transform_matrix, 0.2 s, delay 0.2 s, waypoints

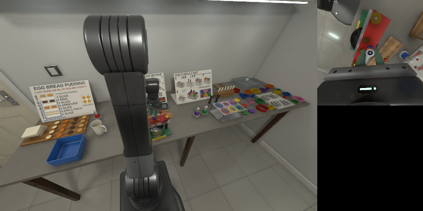R 412 -126 174, 0 0 -100, 80 60 0, 26. Base. Camera -87 -23 685, 74 -20 -65, -27 -96 0
matrix: -0.598 0.802 -0.002 0.412 0.802 0.598 0.004 -0.126 0.004 0.001 -1.000 0.174; gripper: 0.026
base: 0.000 0.000 0.000

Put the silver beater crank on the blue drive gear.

matrix: -0.595 0.804 -0.003 0.412 0.804 0.595 0.005 -0.126 0.005 0.001 -1.000 0.165; gripper: 0.001
base: 0.000 -0.001 0.000
